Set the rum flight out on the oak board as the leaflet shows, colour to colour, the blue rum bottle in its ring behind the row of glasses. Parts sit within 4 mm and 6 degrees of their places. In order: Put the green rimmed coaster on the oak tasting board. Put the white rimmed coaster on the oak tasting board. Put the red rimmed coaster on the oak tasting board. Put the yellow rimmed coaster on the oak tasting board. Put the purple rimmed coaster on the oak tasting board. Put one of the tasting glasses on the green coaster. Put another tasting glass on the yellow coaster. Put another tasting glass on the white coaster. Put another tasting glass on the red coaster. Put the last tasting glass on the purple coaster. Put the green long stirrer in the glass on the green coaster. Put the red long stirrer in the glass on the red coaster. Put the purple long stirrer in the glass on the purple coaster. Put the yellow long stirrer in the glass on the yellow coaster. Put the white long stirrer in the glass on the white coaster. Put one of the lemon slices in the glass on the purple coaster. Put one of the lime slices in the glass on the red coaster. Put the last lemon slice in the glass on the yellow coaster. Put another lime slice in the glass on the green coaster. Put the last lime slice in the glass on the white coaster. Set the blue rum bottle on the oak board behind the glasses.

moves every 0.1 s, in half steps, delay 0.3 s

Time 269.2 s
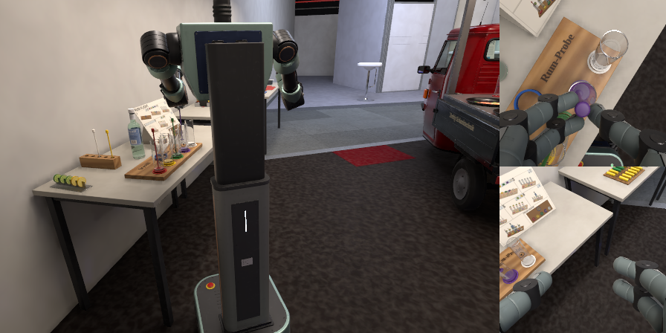C522 R500534692462564566587500550058t500462645i512537646m488536646e550563620 L396587689492595530596499528005t500513645i512488647m488495646e416555596

L500514497
L500510497
L500506497
hold
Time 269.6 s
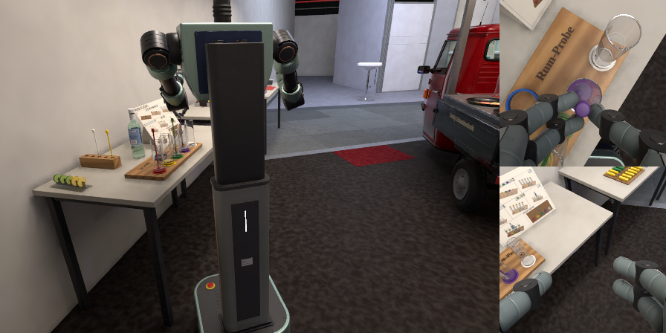C522 R500533692462564566587500550058t500462645i512537646m488536646e550563620 L396595688492595530596499528005t500513645i512488647m488495646e416557594

hold
hold
L500490497500500500500
L501478496
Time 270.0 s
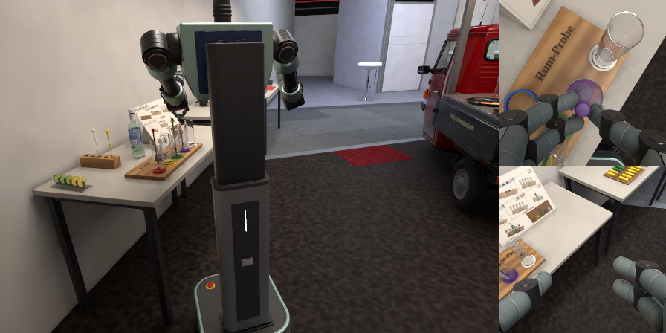C522 R500533692462564566587500550058t500462645i512537646m488536646e550563620 L396596688492595531596499528004t500513645i512488647m488495646e416557594

L500468497
L500466497
L500466497
L500466497
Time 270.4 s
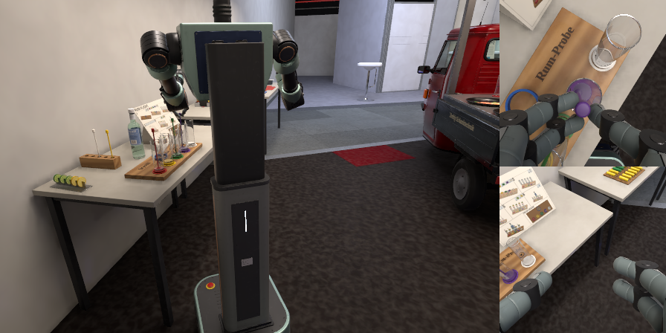C522 R500534692462564566587500550058t500462645i512537646m488536646e550563620 L396592688492595530596499528005t500513645i512488647m488495646e416556594

L498464496
L498462496
L500460497
L500458497
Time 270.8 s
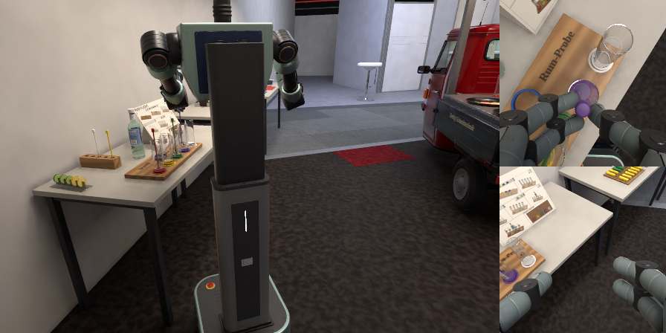C522 R500533692462564566587500550058t500462645i512537646m488536646e550563620 L396585688492595530596499528005t500513645i512488647m488495646e416555596

L500456497
L500452497
L500452497
L500450497
